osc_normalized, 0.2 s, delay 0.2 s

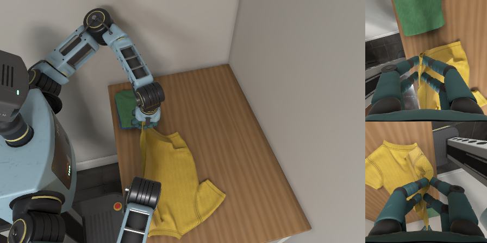R 307 -167 194, -10 26 -96, -97 21 16, 0, tips 17 -3 130, 19 11 132, -19 0 129, -19 -16 129. L 379 127 190, -10 26 -96, 97 -21 -16, 0, tips 19 -2 128, 19 -17 129, -19 -20 129, -19 -5 128. Base. Camera 349 -473 1033, 15 55 -82, 97 -26 1

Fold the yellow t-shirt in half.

[-0.026, 0.015, -0.017, -0.009, 0.040, 0.030, 0.99, 0.000, 0.000, 0.000, 0.000, 0.000, 0.000, 0.000, 0.000, 0.000, 0.000, 0.000, 0.000, -0.053, 0.024, -0.040, -0.009, 0.038, 0.029, 1.00, 0.000, 0.000, 0.000, 0.000, 0.000, 0.000, 0.000, 0.000, 0.000, 0.000, 0.000, 0.000, 0.000, 0.000, 0.000]
